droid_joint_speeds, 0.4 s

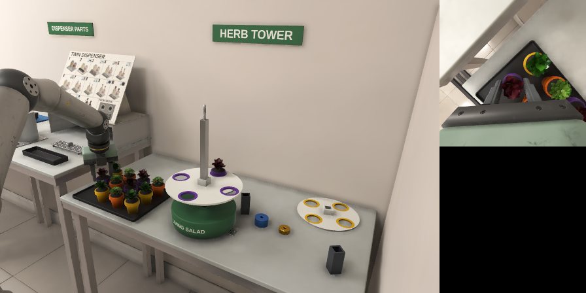R joints -44 57 -22 68 30 49 143, 621 385 52, 13 16 -98, 79 -61 0, 46. Torso joints 437. Base. Camera -58 -470 560, 82 45 -35, 49 -87 2

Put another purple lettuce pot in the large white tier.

[-0.01, -0.08, -0.03, 0.00, -0.02, 0.08, 0.02, 0.63, 0.000, 0.000, 0.000, 0.000]
